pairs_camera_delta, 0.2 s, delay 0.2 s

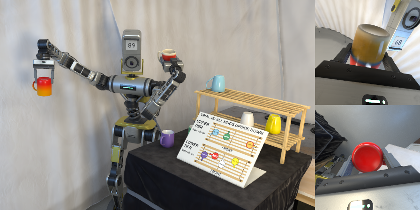R -645 -134 1763, 0 100 0, -96 0 -27, 76. L 67 -280 1856, -24 -59 77, -97 10 -22, 80. Base. Camera 784, 3 -96 -29

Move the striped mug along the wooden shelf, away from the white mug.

R: position x=+0 y=-1 z=+0 grip=-10 | L: position x=+96 y=+1 z=-26 rotation rx=+2.8 ry=-10.1 rz=+29.7 grip=-25 | base forward=+0 left=+0 turn_left=+0.0
